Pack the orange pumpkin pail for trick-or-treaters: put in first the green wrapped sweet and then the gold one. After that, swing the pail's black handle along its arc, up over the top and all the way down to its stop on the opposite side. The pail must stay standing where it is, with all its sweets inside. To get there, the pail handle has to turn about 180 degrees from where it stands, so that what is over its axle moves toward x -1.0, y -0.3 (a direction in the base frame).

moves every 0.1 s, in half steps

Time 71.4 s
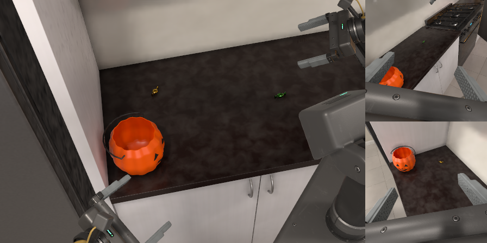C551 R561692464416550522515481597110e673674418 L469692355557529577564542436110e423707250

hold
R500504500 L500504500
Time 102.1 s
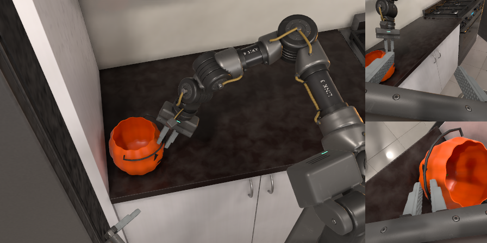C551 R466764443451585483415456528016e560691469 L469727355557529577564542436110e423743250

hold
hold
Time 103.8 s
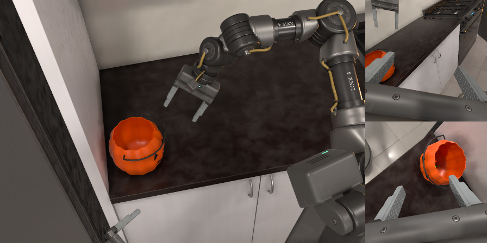C551 R481734448450585483415455528080e579678468 L469727355557529577564542436110e423743250

hold
R500500500
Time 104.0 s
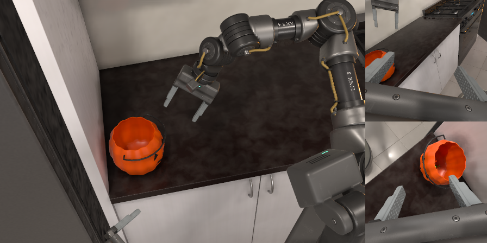C551 R481734449450585483415456528080e578678468 L469727355557529577564542436110e423743250

hold
hold
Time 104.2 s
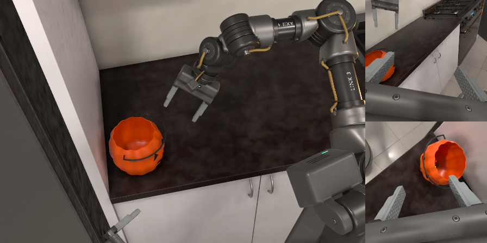C551 R481734449450585483415456528080e578678468 L469727355557529577564542436110e423743250

hold
hold
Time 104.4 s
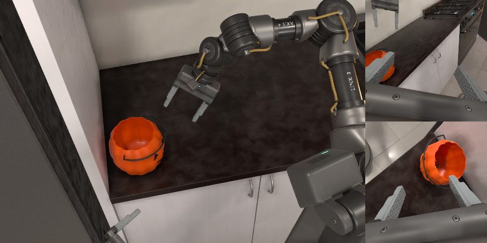C551 R481734448450585483415456528080e578678468 L469727355557529577564542436110e423743250

hold
hold
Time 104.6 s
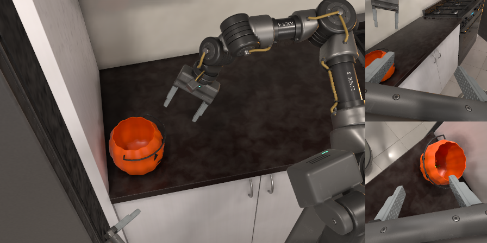C551 R481734448450585483415456528080e578678468 L469727355557529577564542436110e423743250

done
